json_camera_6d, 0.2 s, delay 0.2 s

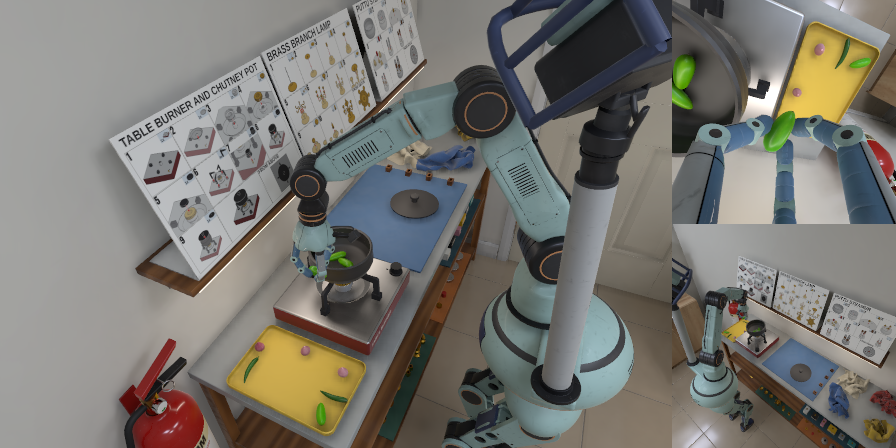R -47 114 1023, 2 83 56, -64 44 -63, 18, tips 0 -21 147, 13 7 144, -13 9 145. Base. Camera 1791, -7 -78 -62
{"arm": {"position": [-0.047, 0.114, 1.023], "rotation": [0.765, 0.349, -0.542, -0.644, 0.438, -0.627], "gripper": 0.018, "thumb": [0.000, -0.021, 0.147], "index": [0.013, 0.007, 0.144], "middle": [-0.013, 0.009, 0.145]}, "base": [0.000, 0.000, 0.000]}

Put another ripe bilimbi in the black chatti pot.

{"arm": {"position": [-0.009, 0.058, 1.085], "rotation": [0.617, 0.409, -0.672, -0.787, 0.318, -0.529], "gripper": 0.003, "thumb": [0.000, -0.006, 0.141], "index": [0.014, 0.000, 0.142], "middle": [-0.012, -0.001, 0.142]}, "base": [0.000, 0.000, 0.000]}
